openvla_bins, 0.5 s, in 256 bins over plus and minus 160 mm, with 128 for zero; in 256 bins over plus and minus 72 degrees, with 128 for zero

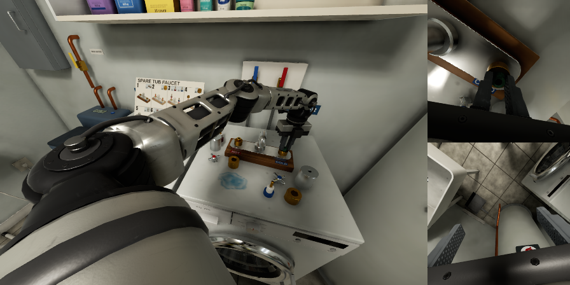R 439 137 -89, 0 79 61, -58 -50 64, 110. L 307 19 613, 0 79 61, 100 -1 3, 19. Base. Head 55 38. Camera 474, 0 -79 -61

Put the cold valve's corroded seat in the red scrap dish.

128 128 128 128 128 128 255 110 84 93 128 128 128 0 128 128 128 128 128
